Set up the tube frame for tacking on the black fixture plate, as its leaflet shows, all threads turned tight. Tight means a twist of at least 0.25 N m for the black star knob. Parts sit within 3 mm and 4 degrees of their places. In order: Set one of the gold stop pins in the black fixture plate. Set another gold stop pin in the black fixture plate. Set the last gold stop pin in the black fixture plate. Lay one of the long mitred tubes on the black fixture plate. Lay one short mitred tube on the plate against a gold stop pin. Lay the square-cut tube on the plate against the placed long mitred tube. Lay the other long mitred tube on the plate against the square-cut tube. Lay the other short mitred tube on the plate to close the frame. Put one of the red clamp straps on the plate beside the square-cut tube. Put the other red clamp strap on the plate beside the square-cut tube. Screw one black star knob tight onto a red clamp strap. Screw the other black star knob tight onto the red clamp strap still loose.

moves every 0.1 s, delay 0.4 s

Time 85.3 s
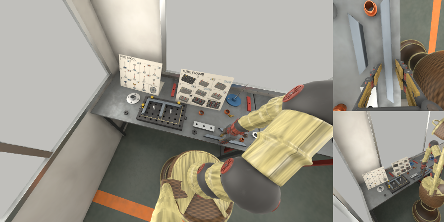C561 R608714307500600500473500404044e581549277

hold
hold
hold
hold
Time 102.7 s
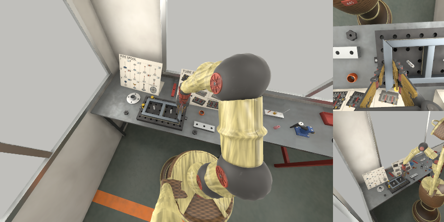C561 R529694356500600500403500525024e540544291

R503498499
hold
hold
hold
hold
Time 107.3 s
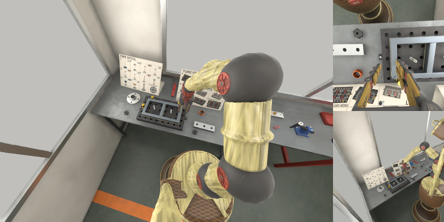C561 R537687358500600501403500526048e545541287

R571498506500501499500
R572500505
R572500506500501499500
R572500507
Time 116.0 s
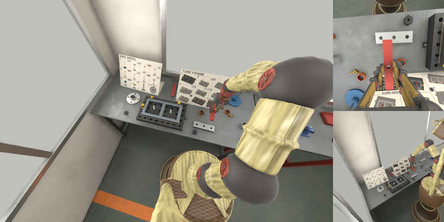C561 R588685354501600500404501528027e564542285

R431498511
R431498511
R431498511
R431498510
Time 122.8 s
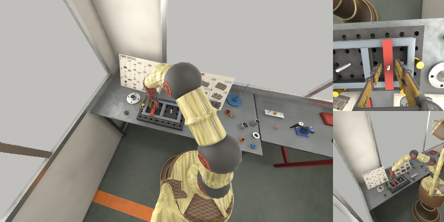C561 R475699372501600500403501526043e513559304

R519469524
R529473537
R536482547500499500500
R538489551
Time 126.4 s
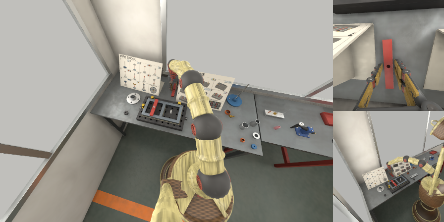C561 R520714432509600498403509522038e531597340

hold
hold
hold
R501498498
hold
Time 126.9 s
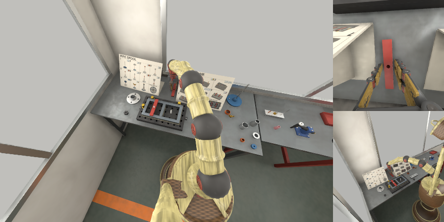C561 R520714432509600498403509522038e530598340

hold
hold
hold
hold
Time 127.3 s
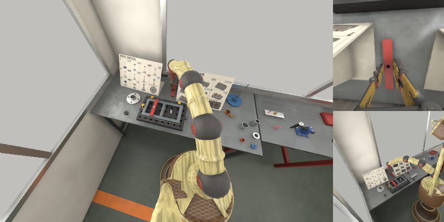C561 R520714432509600498403509522028e530598340

hold
R501498498
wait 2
R501492498
R501484498
R500469499
R499457498500500501500
R496446495501500502500
R492443489501500504500
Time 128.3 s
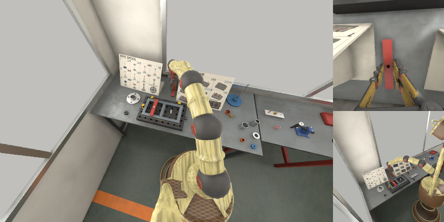C561 R520714432509600498403509522028e531597340

R486452482500501504500
R481466475500501504500
R477483464500501503500
R477492453500501503500
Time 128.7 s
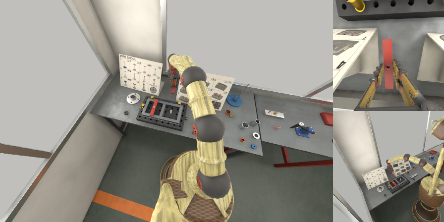C561 R519699431507600499403508522028e531587336

R484497441
R493497435500501501500
R500497433499501499500
R505497433498501497500
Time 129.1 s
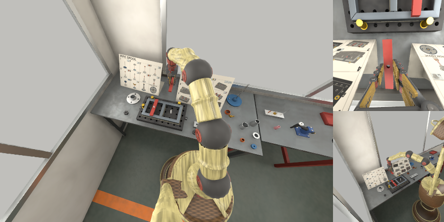C561 R511685422502600500403502523028e530573327

R506498435497501496500
R507499437498501495500
R507499444498501495500
R506500452
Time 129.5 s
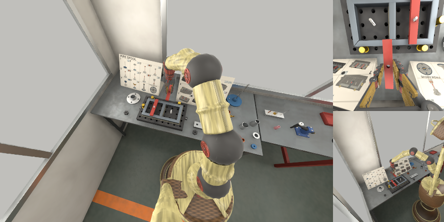C561 R507685398501600501403501524028e530558312

R504502464498500498500
R504505474
R502506487
R501506495
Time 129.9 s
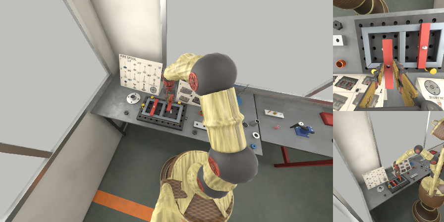C561 R509685373507600499404507525028e530548297

R501503499
hold
hold
hold
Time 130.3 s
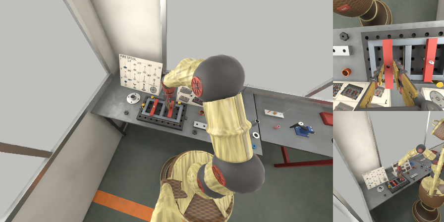C561 R510687362509600498404509525028e530546293

hold
hold
hold
hold
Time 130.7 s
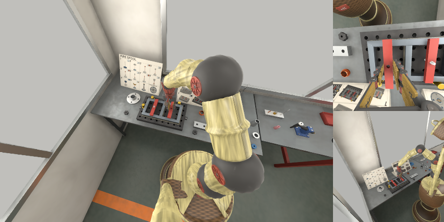C561 R510689362509600498404509525028e530547293

hold
R501499499
R501500499
R501502499
R501503499
R501504499
R501504499
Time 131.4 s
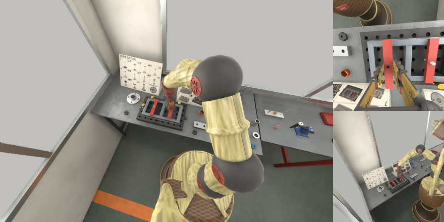C561 R510689362509600498404510525028e530547293

R501503499
R501503499
R501503499
R501504499
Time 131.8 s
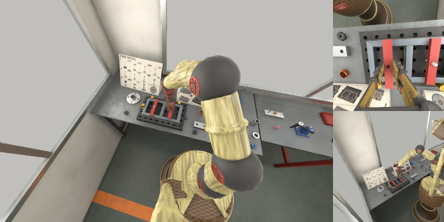C561 R510691362509600497404510525028e529548294

R501504499
R501503499
R501503499
R500503499
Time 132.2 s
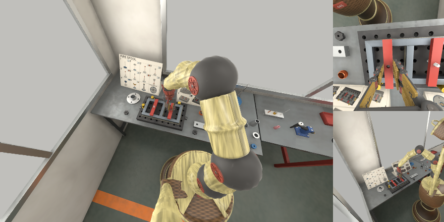C561 R510693362509600498404510525028e529549295

R500503499
R501503499
R501503499
R501503499
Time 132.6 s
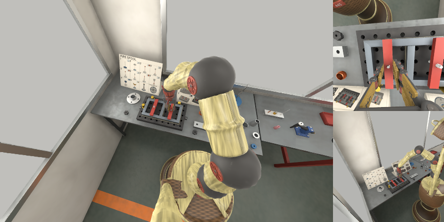C561 R510696362509600497404510525028e528550297

R501501499
hold
hold
R501498498500501500500
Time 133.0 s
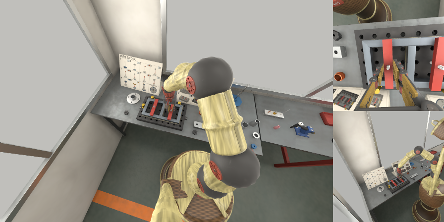C561 R510698362509600498404510525028e528551298

R501498498500501500515
hold
hold
hold
hold
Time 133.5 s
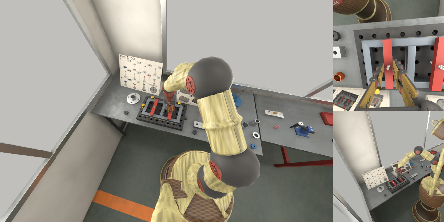C561 R510698362509600498404509526028e528551298

hold
hold
hold
R501492499
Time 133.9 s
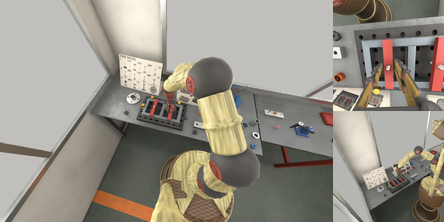C561 R510698362509600498404509526043e528551298

R501484499500500500517
R506474495501500501500
R513468488
R528469475501500503500
R540475465500500504500
R548484457500500505500
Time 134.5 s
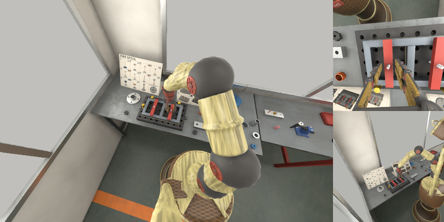C561 R510696362509600497404509526043e529550296

R550491456501500504500
R550498455501500503500
R550503455
R550510456499500500500
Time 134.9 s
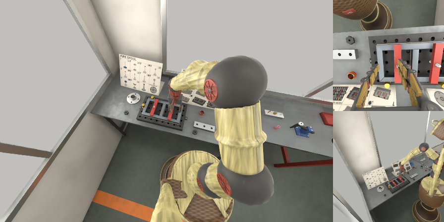C561 R520685354505600499404505526060e537541283

R548518458
R539529464
R529536473
R517538484
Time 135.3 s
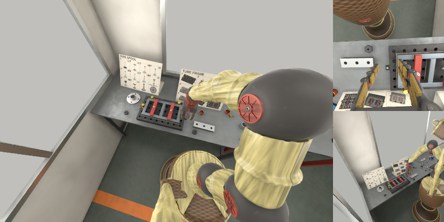C561 R539683336500600501403499526060e546535268

R509533492
R504523497
R501514498
R500506498
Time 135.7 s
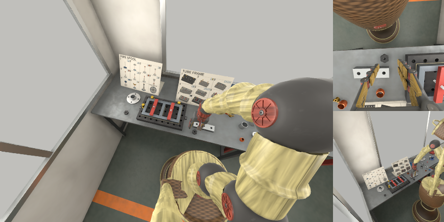C560 R555694323499600500403499526060e551537267

hold
hold
hold
hold
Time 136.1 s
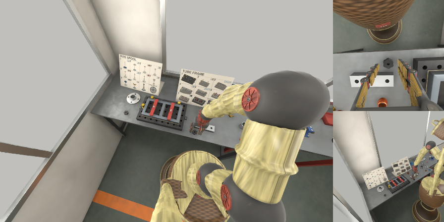C561 R557705320500600500403500526060e552542275

hold
R501499500
hold
R501499500
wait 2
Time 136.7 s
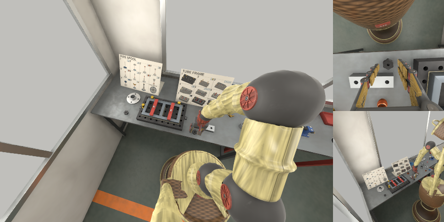C561 R557705320501600500403501526060e552542276

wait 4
R501503499500501501500
R502508499
R502515500
R502517500
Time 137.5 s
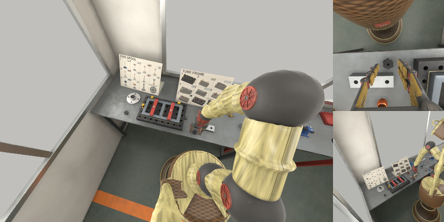C561 R557705321501600500403501526060e552542276

R501515498
R501509499
hold
hold
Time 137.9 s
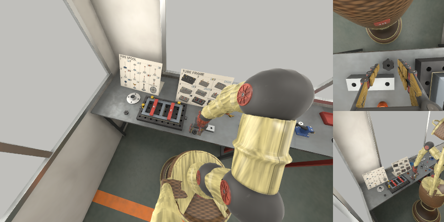C561 R557710321500600500404500527060e553544280

hold
R500499499501499500469
hold
R501499499500500500500
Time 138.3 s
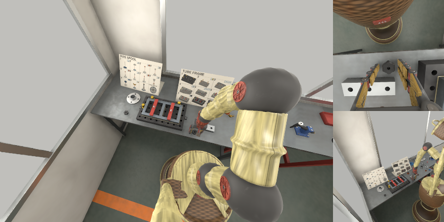C561 R558714321500600500404500527060e554547284

hold
hold
hold
hold
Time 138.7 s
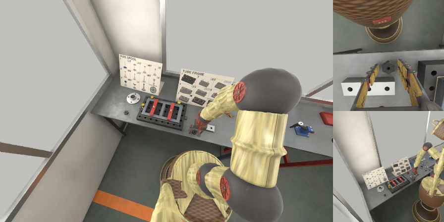C561 R558714321500600500403500526058e554547284

hold
hold
hold
hold
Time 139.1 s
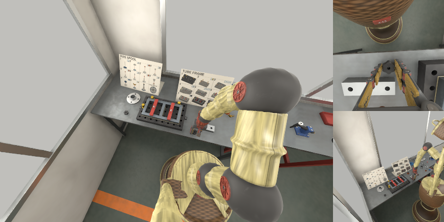C561 R558714321500600500404500527040e554547284

hold
R500492499
R500484500500498500500
R499471501500490500500
R497463502500480500500
R494459505500469500500
R490462509500461500500
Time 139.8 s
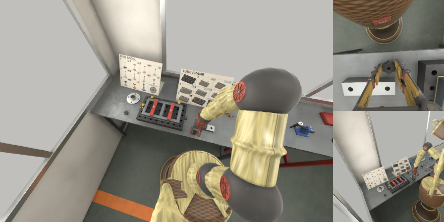C561 R558713320500600500404500527039e553547283

R487469512499457501500
R484475515499456501500
R482480516500456501500
R481483517500456500500
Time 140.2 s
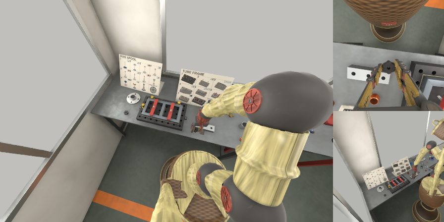C561 R556700322500600501400500502039e551539272

R480487516500457500500
R480490517500457501500
R480492518500457501500
R481494518501456501500
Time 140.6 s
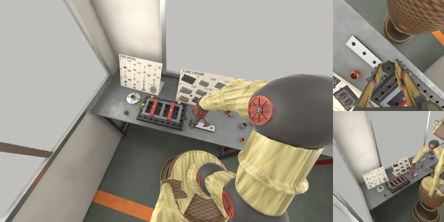C561 R550689328500600500417500444039e549536267

R480496517500456501500
R480497517500457501500
R479497518500457501500
R479498518501457501500
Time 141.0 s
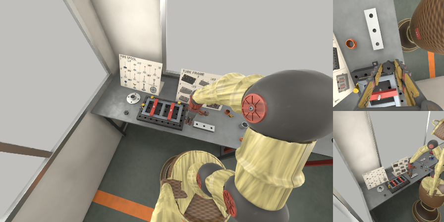C561 R541685335501600500465500406039e546536269

R479498518501456501500
R479499518500456501500
R478499520500457501500
R476499521500457501500
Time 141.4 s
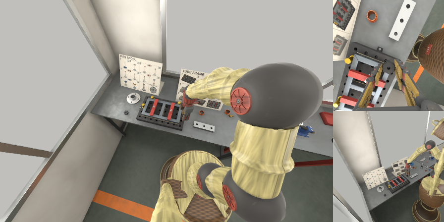C561 R533685343501600499525499403039e543537275

R474499523501457501500
R473500523501459501500
R476503520501468501500
R481505515500478501500
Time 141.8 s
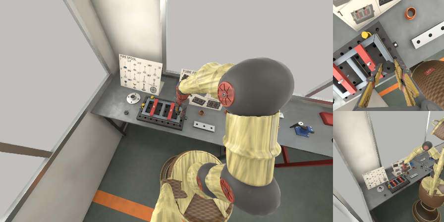C561 R524685351500600499577499436039e540539281

R490506508500488501500
R497506503
hold
hold
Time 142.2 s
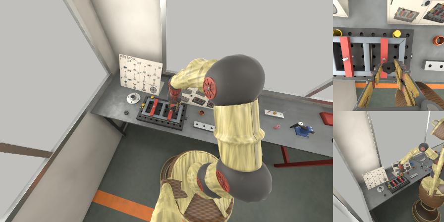C561 R513686360500600500599500485039e535543288

hold
R501499499
hold
hold
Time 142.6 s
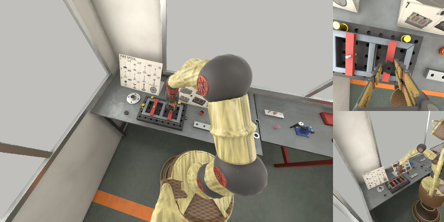C561 R510688362500600500600500496039e533545291

hold
hold
hold
hold
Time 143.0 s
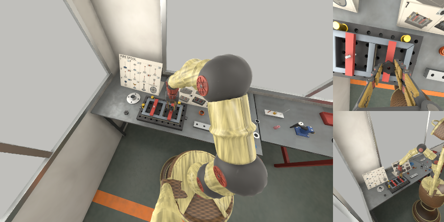C561 R510689363500600500600500496039e533545292

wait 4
R501500499
R500502499
R500503499500499500500
R501503499
R501503499
R501504499
R501504499
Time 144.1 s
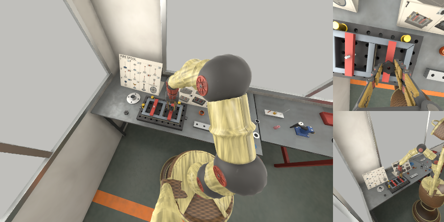C561 R510689363500600500600500496039e533546292

R501504499
R501503499
R500503500
hold
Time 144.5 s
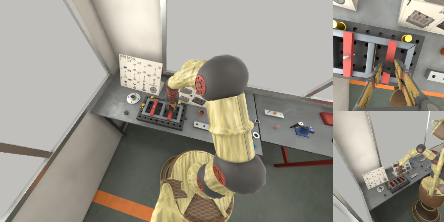C561 R510691363500600500600500497039e532547293

R501499500
hold
hold
hold
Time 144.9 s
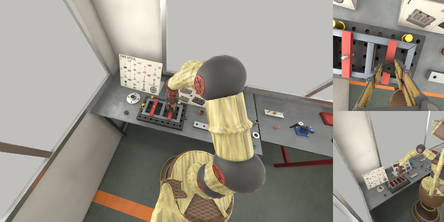C561 R510693363500600500600500497039e532547295

hold
hold
R500499500501525500500
R500500500501549499500
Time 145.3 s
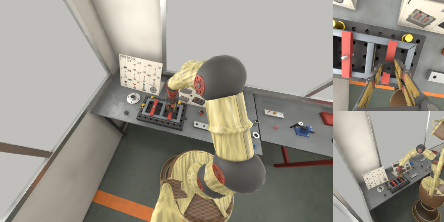C561 R510692363500600500600500497039e532547294

R501500500501562499500
R501500500500563500500
R501500500500563500500
R501500500500563499500
R501500500500563499500
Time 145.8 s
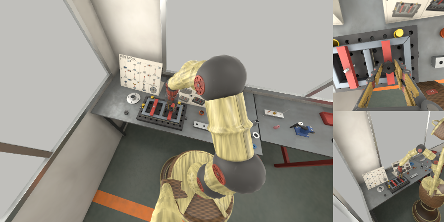C561 R510693363500600500590500456039e532547294

R500500500500564500500
R500500500501564500500
R500500500501563500500
R500500500501563500500
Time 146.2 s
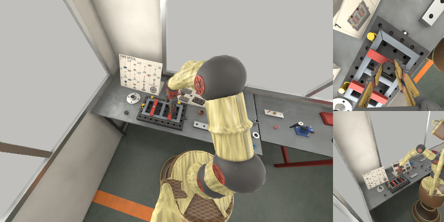C561 R510693363500600500524500403039e532547295

R500500500501563500500
R500500500501564500500
R500500500501564499500
R500500500501563499500
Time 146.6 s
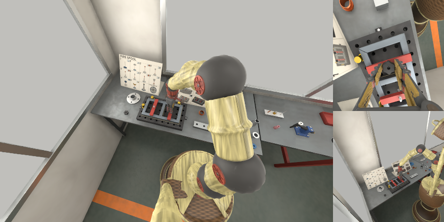C561 R510693363500600500440500420039e532547295

R500499500501563499500
R500499500501563500500
R500499500501563500500
R500499500501563500500
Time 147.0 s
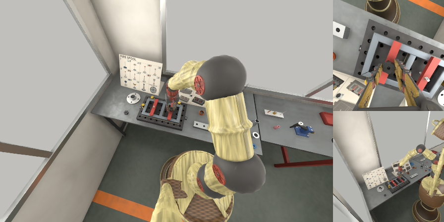C561 R510693363500600500400500495039e532547295

R500499500501564499500
R500499500500564499500
R500499500500563500500
R500499500501563500500
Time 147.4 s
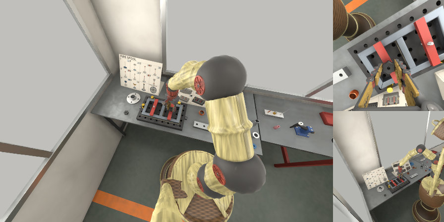C561 R510693362500600500432500574039e532547294

R500499500501563500500
R500499500501564500500
R500499500501560500513
R500499500501539500500
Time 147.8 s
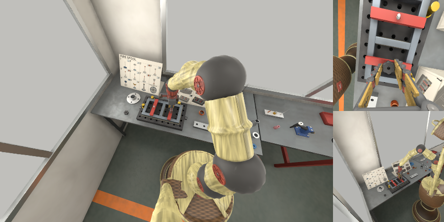C561 R510693362500600500514500599039e532547294

R500499500501516500500
hold
R501499499
hold
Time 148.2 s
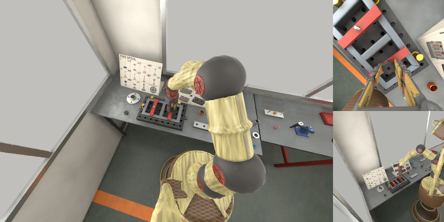C561 R510693362500600500583500556039e532547294

R502498498500500500500
hold
hold
hold
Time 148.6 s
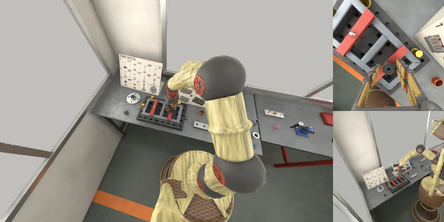C561 R510693362500600500586500551052e532547294

R501498499500476500500
R501497499500452500500
R501497499500438500500
R501498499500437500500
R501499499500437501500
